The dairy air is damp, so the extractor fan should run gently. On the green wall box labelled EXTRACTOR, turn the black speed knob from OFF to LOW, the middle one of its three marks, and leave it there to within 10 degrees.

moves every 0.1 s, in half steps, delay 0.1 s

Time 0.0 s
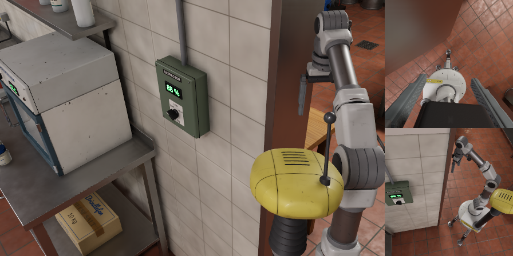C538 R579656456500600500600500492080e577636383

hold
R494500485505498496500
R485502462510496490500
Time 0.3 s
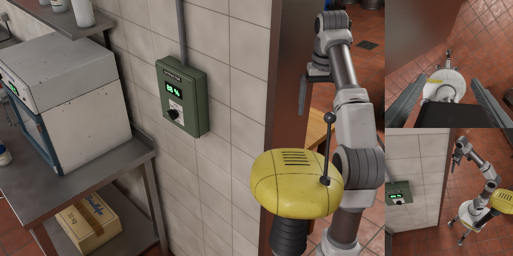C538 R579656456500600500600500492080e577636383

R467504436517494482500
R446510424520494477500
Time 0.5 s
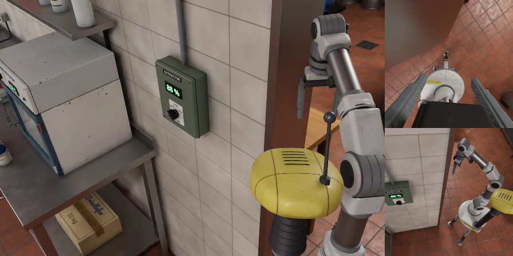C538 R577657451505600504600496494080e580636378

R424516432522492473500
R409522446524492474500
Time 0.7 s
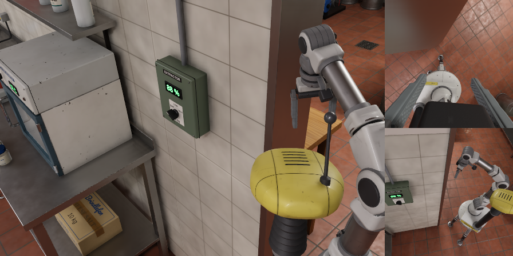C538 R571658444513598512599487495080e585637368

R398528473524492474500
R396532494521492475500
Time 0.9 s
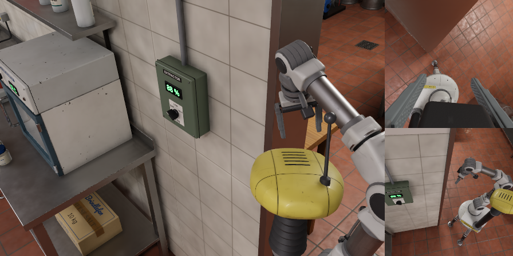C538 R561660439522595521598479497080e588638363

R392534513521492475500
R394536525521492475500
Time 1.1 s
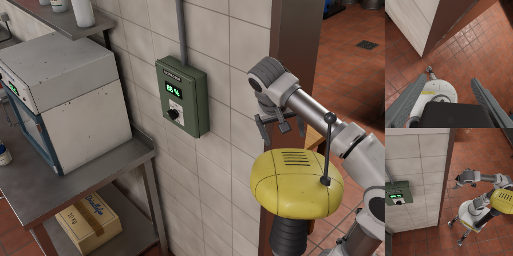C538 R553662439528592527596472497080e587638363

R395536535524492474500
R398534546524494474500
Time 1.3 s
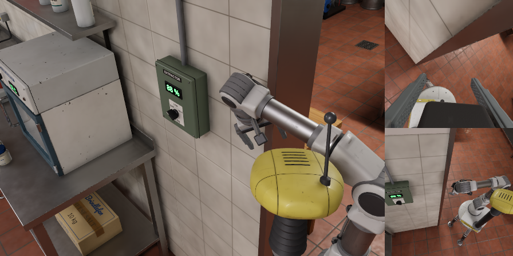C538 R540667442537586536592461497080e582637367

R400534552522494473500
R401534557522494473500
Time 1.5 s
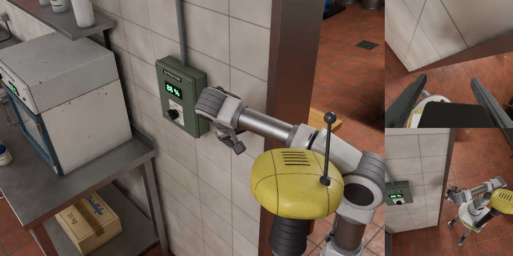C538 R530670447544579544588453495080e576636373

R405532559522492473500
R407532563522492473500
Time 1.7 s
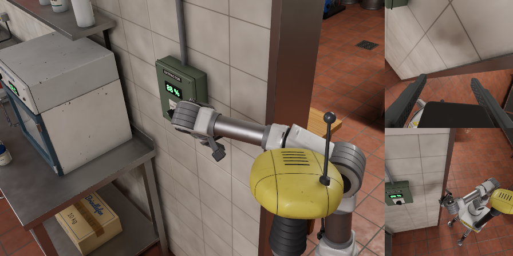C538 R520673452550571550584445493080e567636382

R407532567522494473500
R410532571522494473500e395540565
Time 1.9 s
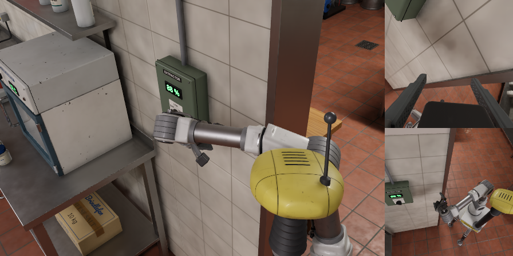C538 R511677459555562556578438491080e558638389

R413530570522494473500
R413530573523492472500
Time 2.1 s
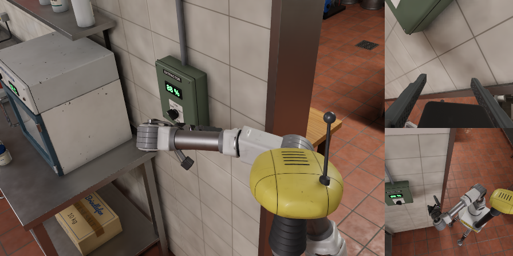C538 R502680466559552561572432487080e547642397

R416532577523492472500
R418532578522494473500e396576534
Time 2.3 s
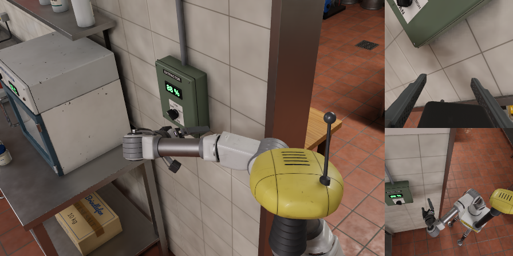C538 R493683473563541566566426484080e536648402

R419530579520494472500e397586529
R418530580521494471500
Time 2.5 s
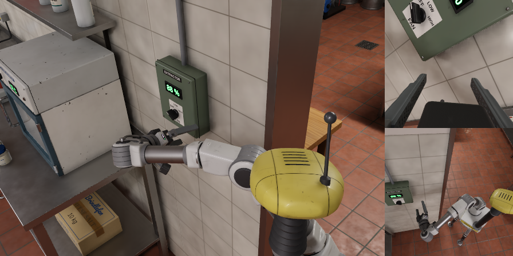C538 R487685479564533569561423480080e526656406

R426528582521492471500
R433528579521492471500
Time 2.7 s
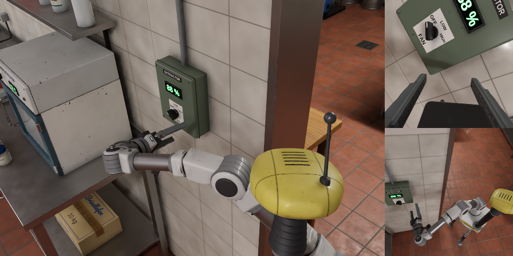C538 R479688487566522572553419476080e516666409

R446522573519494474500
R457520561515494477500
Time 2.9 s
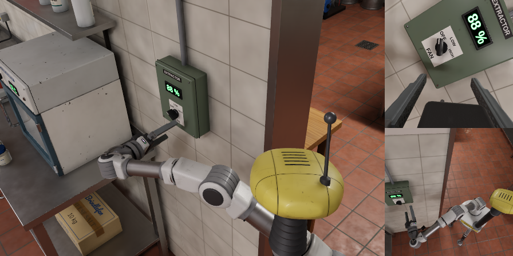C538 R470692496566507575544415470080e508677412

R475512541511496485500
R489504519
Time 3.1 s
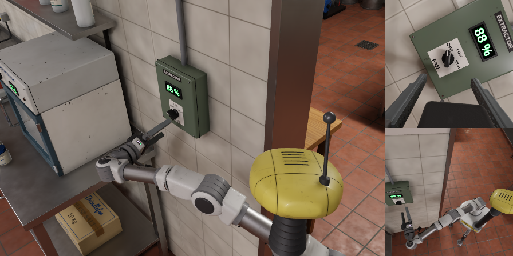C538 R467694502565499576538414466080e502687415

R497500505501498498500
hold
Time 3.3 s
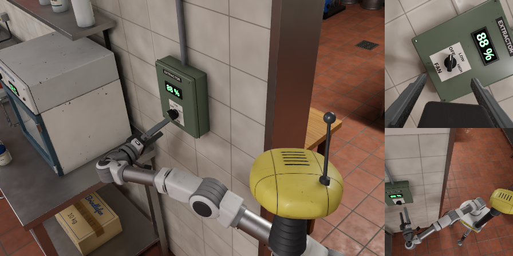C538 R466694503565497576537414465080e501691416

hold
R508496518500500500480
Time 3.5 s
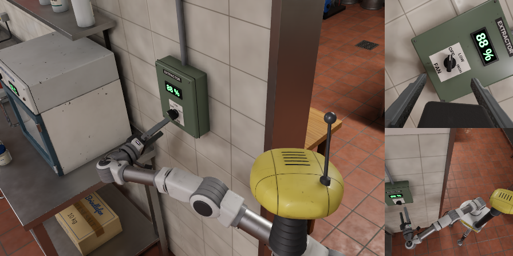C538 R466694503564497577537414466080e501690416

R516490537500502500462
R523488549
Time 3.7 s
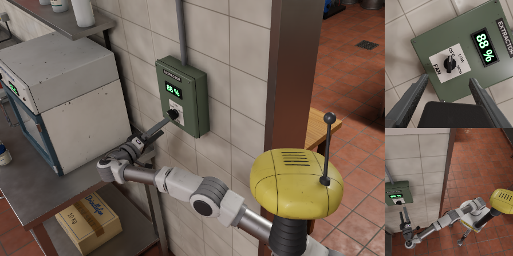C538 R466694504564497577537414466073e501690416

R524490548500502500472
R522492542
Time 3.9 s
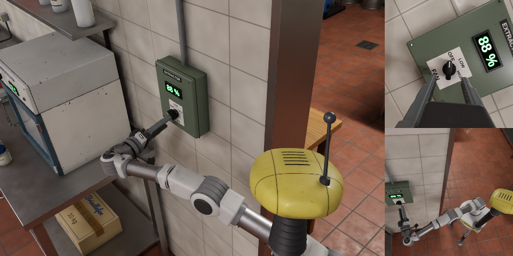C538 R469692510565497576536414465037e502692419

R519494536500500500496
R514496524
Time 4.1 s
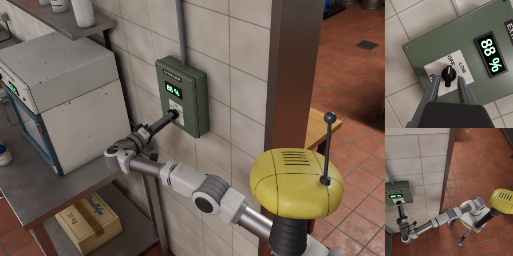C538 R471691514565497576536414465027e502693421

R510498515
hold
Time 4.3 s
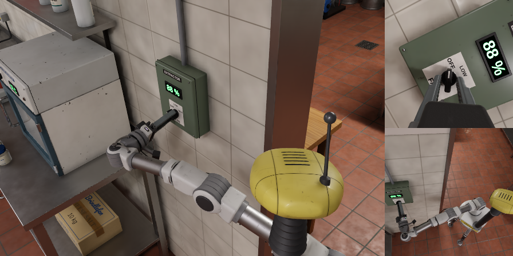C538 R472691516565497576536414465027e503694422

hold
R500500500500500500473
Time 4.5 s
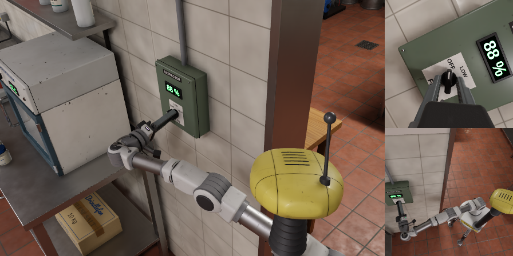C538 R473691517565497576536414465027e504693423

hold
hold
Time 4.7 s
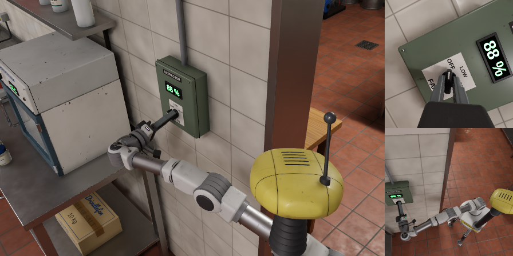C538 R473691517565497576536414465012e504693423

hold
R500498500503500504500
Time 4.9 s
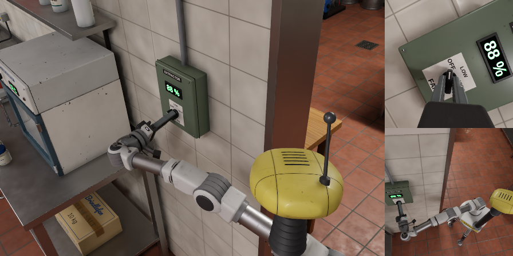C538 R473691517565496576536413465012e503694423

R500498500515498518500
R500498500530498537500
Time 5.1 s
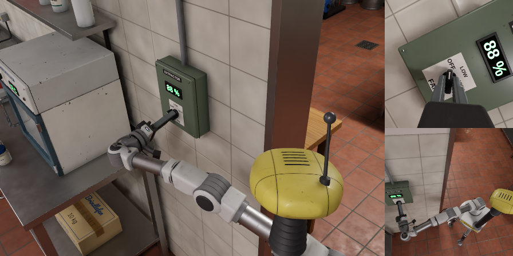C538 R473691517565496576536414465012e503694423

R500500500545496555500
R500500500552496566500
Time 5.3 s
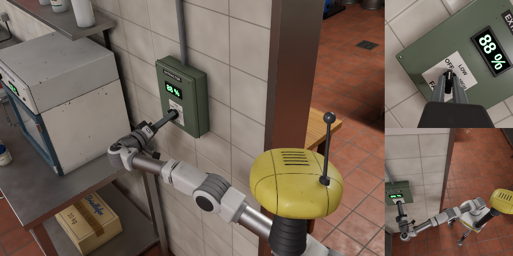C538 R473691517565496575548426454012e503694423

R500500500557494571500
R500500500557494571500
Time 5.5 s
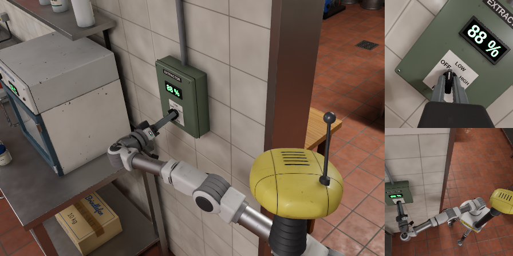C538 R473691517566495575563448442013e503694423

R500500500550494562500
R500500500540496552500
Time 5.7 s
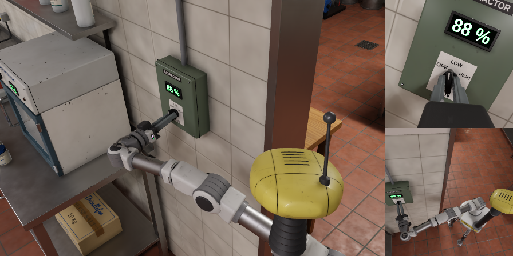C538 R473691517565495575573476436013e503694423

R500500500523496533500
hold
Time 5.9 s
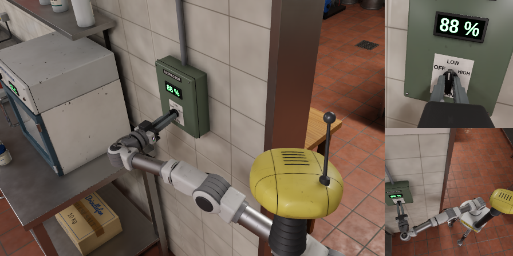C538 R473691517566496575575497434013e503694423

R500500500501498503500
hold
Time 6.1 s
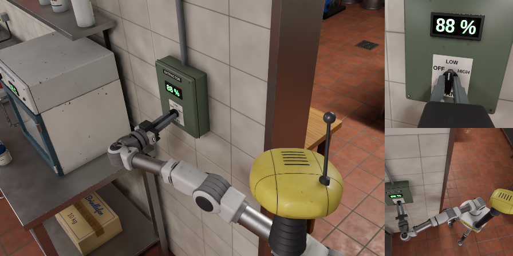C538 R473691517566496575576500434013e503694423

hold
hold
